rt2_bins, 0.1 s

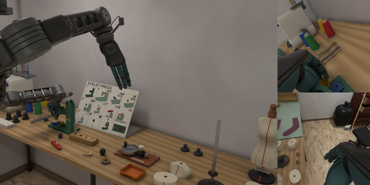R 576 13 525, 25 40 -88, 28 -90 -33, 96, tips 15 -12 123, 21 106 124, 4 106 125, -13 107 122. L 172 777 69, 6 6 -100, 61 -79 -1, 20, tips 11 -30 124, 24 -62 125, 6 -66 126, -10 -43 55. Base. Camera 544 -1082 784, 8 96 -28, 100 -8 3

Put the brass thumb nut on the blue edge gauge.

0 128 128 128 128 128 128 0 128 128 128 128 128 128 128 128 128 128 128 128 128 128 128 128 128 114 243 128 128 128 128 128 128 128 128 128 128 128 128 128 128 128
